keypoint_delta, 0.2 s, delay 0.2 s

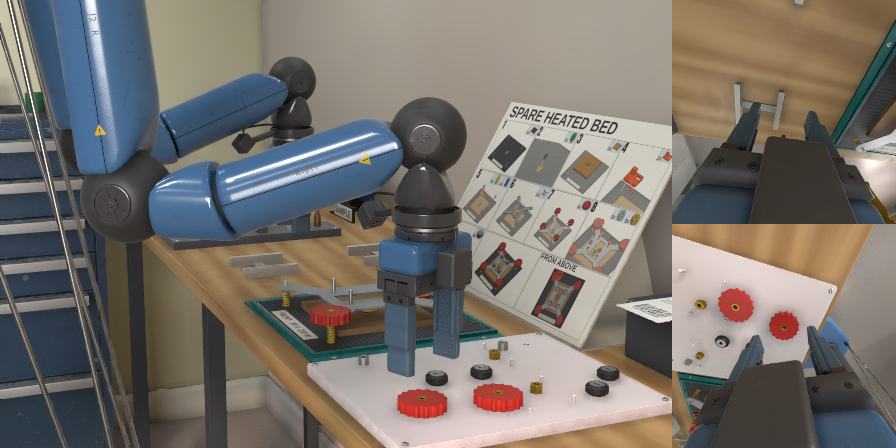R 89 343 1001, 0 100 0, -68 0 -73, 64. L -70 330 1609, 0 100 0, 37 0 -93, 64. Base. Camera 405, 0 20 98, 100 0 0

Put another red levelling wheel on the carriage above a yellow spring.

R498538502502499499502500499 L501500500499500500499500500 B500500500
